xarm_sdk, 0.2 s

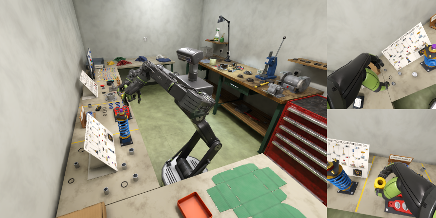R 496 -366 307, 9 49 -87, 98 -19 -1, 31, tips 15 22 124, 23 67 125, 6 68 125, -10 43 56, -22 42 51. L 488 129 489, -1 0 -100, -100 0 1, 52, tips 15 -14 124, 24 -80 125, 6 -80 125, -10 -40 66, -21 -39 60. Base. Camera 607 951 929, -30 -80 -51, -94 35 0
right.set_servo_cartesian([496.0, -366.2, 307.5, -179.5, -29.8, 78.8])
right.set_gripper_position(275)
right.move_thumb(14.9, 21.9, 124.3)
right.move_index(23.2, 67.4, 125.3)
right.move_middle(6.3, 68.5, 125.3)
right.move_ring(-10.3, 42.9, 55.7)
right.move_little(-22.0, 41.7, 51.1)
left.set_servo_cartesian([488.2, 128.6, 488.6, 179.6, 0.2, -90.1])
left.set_gripper_position(457)
left.move_thumb(15.1, -13.6, 124.4)
left.move_index(23.8, -79.9, 125.4)
left.move_middle(5.8, -80.5, 125.4)
left.move_ring(-9.7, -40.4, 66.4)
left.move_little(-20.9, -38.8, 60.1)
base.move(0.0, 0.0, 0.0)

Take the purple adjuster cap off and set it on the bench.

right.set_servo_cartesian([496.0, -366.0, 307.7, -179.5, -29.8, 78.9])
right.set_gripper_position(145)
right.move_thumb(16.2, 42.0, 119.2)
right.move_index(21.9, 56.5, 122.3)
right.move_middle(5.4, 58.9, 121.6)
right.move_ring(-10.6, 42.4, 56.2)
right.move_little(-21.3, 40.9, 51.8)
left.set_servo_cartesian([499.4, 84.3, 468.3, 179.8, -0.1, -90.1])
left.set_gripper_position(383)
left.move_thumb(15.6, -22.6, 123.4)
left.move_index(23.3, -74.4, 124.9)
left.move_middle(5.8, -75.5, 124.4)
left.move_ring(-9.7, -40.4, 64.8)
left.move_little(-21.0, -38.8, 58.6)
